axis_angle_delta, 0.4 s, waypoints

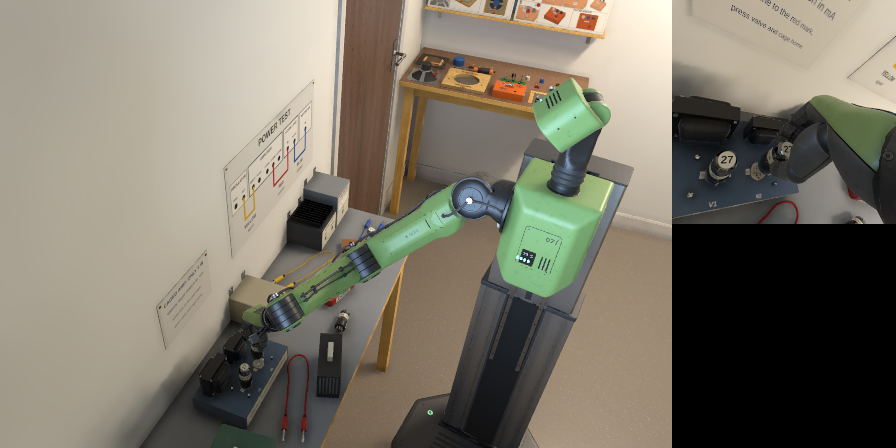R 436 -541 144, -1 -2 -100, -34 -94 2, 22, tips 16 27 124, 24 64 126, 6 64 125, -10 43 56. Base. Camera 1176 82 1300, -68 -38 -63, -52 85 4

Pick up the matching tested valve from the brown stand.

position: 0.0 0.2 -1.0; rotation: -0.31 -0.54 0.79 1.9; gripper: 0.8; thumb: 0.1 1.2 -0.3; index: -0.1 -0.7 -0.2; middle: 0.0 -0.5 -0.2; ring: 0.0 0.0 0.0
base: 0.0 0.0 0.0
